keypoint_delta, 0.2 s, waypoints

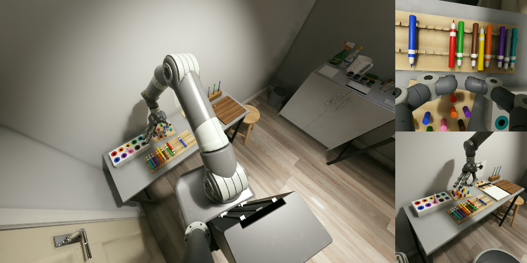R -247 794 478, 10 92 -38, -77 -17 -61, 9, tips 0 -17 158, 30 124 157, 0 15 160, -30 123 159. Base. Camera 1703, 0 85 53, 100 0 0

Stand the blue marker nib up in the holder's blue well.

R543515522501493486508494492t500499500i500500500m500501500r500503497 B500500500
